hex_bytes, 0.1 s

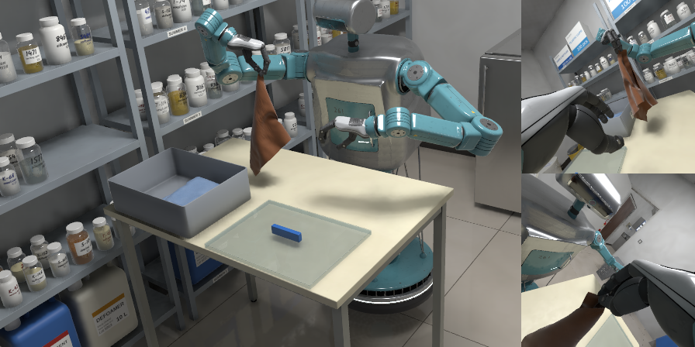R -63 562 1872, 21 98 -6, 94 -22 -25, 0, tips 18 46 122, 24 53 125, 5 48 122. L 131 749 1694, -50 76 41, 81 58 -8, 37, tips 15 -21 125, 21 -73 126, 4 -73 126. Base. Camera 953, -5 44 90, 99 12 0

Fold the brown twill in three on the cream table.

800800800800800800FFF80080080080080080080080080082D7EF85084F868768A027FE7F08007FF8167FF800800800800800800
